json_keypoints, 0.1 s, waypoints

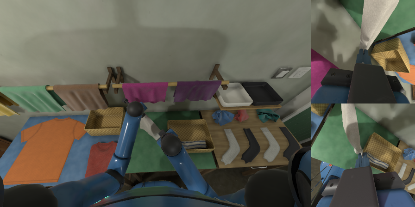R 378 -71 1069, 54 0 -84, 54 -77 35, 2. L 550 72 1069, 54 0 -84, -54 77 -34, 2. Base. Head -3 52. Camera 106 -4 1704, 62 -3 -78, -5 -100 0
{"right": {"points": [313.5, -70.7, 1170.2, 372.5, -62.2, 1065.4, 384.3, -79.0, 1073.0]}, "left": {"points": [485.5, 72.1, 1170.8, 543.7, 81.1, 1065.6, 555.8, 63.8, 1073.3]}, "base": [0.0, 0.0, 0.000], "head": [-0.053, 0.900]}

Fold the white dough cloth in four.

{"right": {"points": [305.2, -59.9, 1157.4, 364.7, -51.9, 1053.0, 375.5, -67.3, 1059.8]}, "left": {"points": [476.6, 83.4, 1157.0, 536.0, 91.4, 1052.6, 546.8, 76.0, 1059.5]}, "base": [0.1, 0.0, 0.000]}
